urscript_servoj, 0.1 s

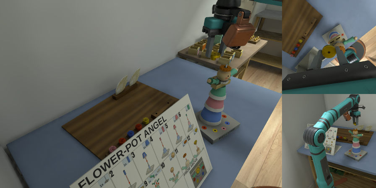R joints 2 -7 94 0 93 -152, 576 -13 327, 0 0 -100, -50 -87 0, 41. Base. Camera 309 607 586, 59 -56 -58, -68 -73 1
servoj([0.0264, -0.1280, 1.6399, 0.0027, 1.6289, -2.6465])
rq_move(161)
set_base([0.000, 0.000, 0.0000])

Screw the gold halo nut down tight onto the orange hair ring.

servoj([0.0598, -0.1847, 1.6719, -0.0007, 1.6595, -2.6788])
rq_move(174)
set_base([0.000, 0.000, -0.0001])
